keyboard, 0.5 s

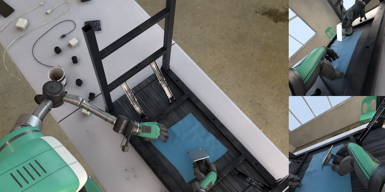R 225 1525 364, -28 49 83, 95 1 31, 32, tips 13 22 124, 18 69 125, 2 69 125, -14 68 121, -28 63 109. L 40 1558 482, 34 94 -1, -94 34 6, 50, tips 15 -14 124, 21 -79 125, 4 -79 125, -13 -80 121, -28 -82 109. Camera 2340, -1 91 41, 100 2 0

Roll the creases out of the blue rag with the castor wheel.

R> a10 r19 w2 q1 x15 little -2 0 0 L> z5
